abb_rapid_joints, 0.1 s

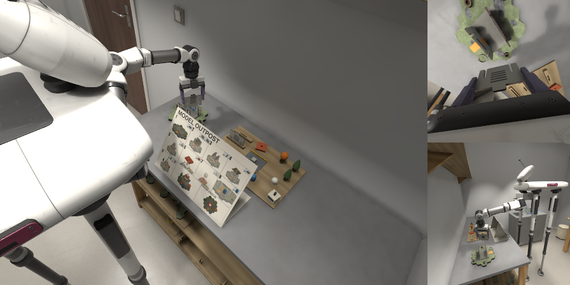R joints -71 108 107 78 58 81 -71, 728 294 168, -5 -18 -98, 94 -33 1, 91. Torso joints 684. Base. Camera 105 -461 931, 49 46 -74, 74 -67 7
MoveAbsJ [-71.1,108.3,106.7,78.4,57.9,81.0,-71.1], vmax, fine, tool0;
g_MoveTo 91.4;
Set_torso [684.3];
Set_base [0.0,0.0,0.0];

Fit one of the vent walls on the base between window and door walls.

MoveAbsJ [-70.7,107.8,107.7,71.9,56.8,81.7,-74.7], vmax, fine, tool0;
g_MoveTo 86.9;
